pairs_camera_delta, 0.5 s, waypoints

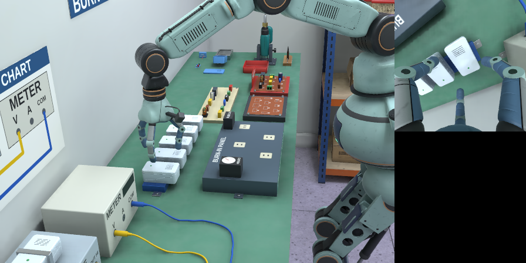R -105 46 1328, 4 91 42, -95 16 -26, 90, tips 0 -54 147, 46 26 146, -46 27 146. Base. Camera 706, -5 -91 -42

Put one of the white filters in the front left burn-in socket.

position x=+3 y=+15 z=+7 rotation rx=-0.1 ry=-0.1 rz=+0.1 grip=+1 thumb thumb_x=+0 thumb_y=+0 thumb_z=+0 index index_x=+1 index_y=+0 index_z=+0 middle middle_x=+0 middle_y=+1 middle_z=+0 | base forward=+0 left=+0 turn_left=+0.0
